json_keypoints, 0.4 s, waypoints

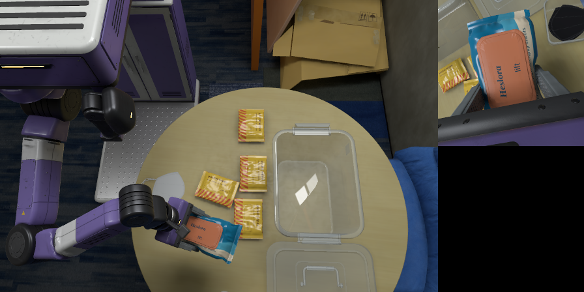R 632 402 231, 7 43 -90, 95 -29 -6, 79. Camera 773 517 1209, -38 -7 -92, -3 100 -6
{"arm": {"points": [623.6, 349.5, 339.2, 585.2, 416.1, 234.6, 679.8, 387.2, 228.4]}}

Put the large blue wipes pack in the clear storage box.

{"arm": {"points": [574.6, 421.2, 370.9, 557.8, 507.3, 276.0, 634.0, 451.5, 260.2]}}
